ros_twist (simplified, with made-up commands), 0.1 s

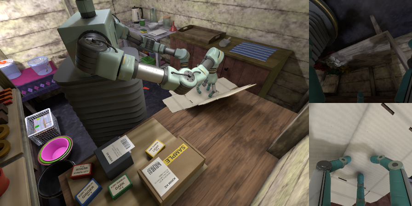R 595 -58 837, 1 1 -100, -31 95 1, 55, tips 0 -35 146, 31 18 146, -31 18 146. L 545 166 728, 3 -44 -90, 84 49 -21, 142, tips 0 109 127, 95 -55 129, -93 -54 130. Base. Camera 203 -729 1435, 6 73 -68, 99 -15 -6

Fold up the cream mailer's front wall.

right_twist: {linear: {x: 0.000, y: 0.000, z: 0.000}, angular: {x: 0.00, y: 0.00, z: 0.00}}
right_gripper: {position: 0.056}
right_thumb: {thumb_x: 0.000, thumb_y: 0.000, thumb_z: 0.000}
right_index: {index_x: -0.005, index_y: -0.012, index_z: -0.003}
right_middle: {middle_x: 0.012, middle_y: -0.006, middle_z: -0.002}
left_twist: {linear: {x: 0.023, y: 0.022, z: 0.106}, angular: {x: 0.10, y: 0.00, z: -0.01}}
left_gripper: {position: 0.142}
left_thumb: {thumb_x: 0.000, thumb_y: 0.000, thumb_z: 0.000}
left_index: {index_x: 0.000, index_y: 0.000, index_z: 0.000}
left_middle: {middle_x: 0.000, middle_y: 0.000, middle_z: 0.000}
cmd_vel: {linear: {x: 0.000, y: 0.000}, angular: {z: 0.00}}
